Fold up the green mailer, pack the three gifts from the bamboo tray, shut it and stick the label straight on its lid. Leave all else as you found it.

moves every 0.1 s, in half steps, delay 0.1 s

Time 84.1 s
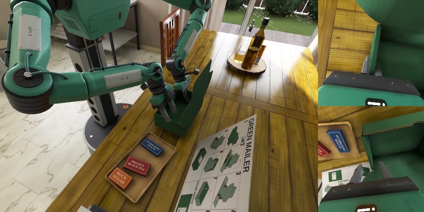C545 R517643375541588476550500587051e421572334 L544665426541588477451500413009e556570512

R466490494513500524510 L501524503
R458486493517500530500 L499528502
R462486495516500527500 L499524502
R475490497509500516500 L499514502
hold
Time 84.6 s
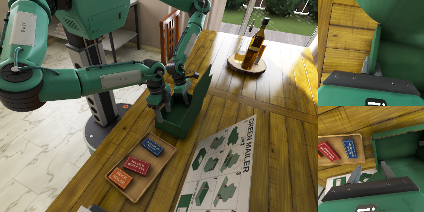C545 R508640373522597487550500587061e419567332 L545670426540589477451500413009e555574511

R497500501501500503500
hold
hold
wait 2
R501496503
hold
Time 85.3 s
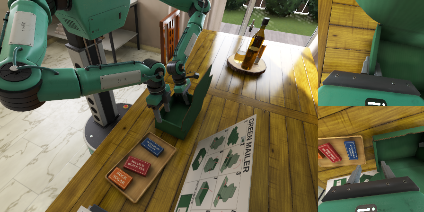C545 R508640373521597488550500587061e419567332 L545670426540589477451500413009e555574511

R500496500
hold
hold
hold
L499498502500500500500
hold
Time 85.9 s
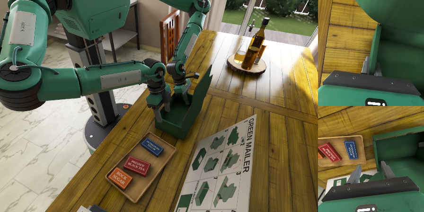C545 R508640373521597488550500587061e419567332 L545670426539589477451500413009e555574511

L500498500498500499500
L497498501
L497498501498500499515
hold
L499498502500500500500
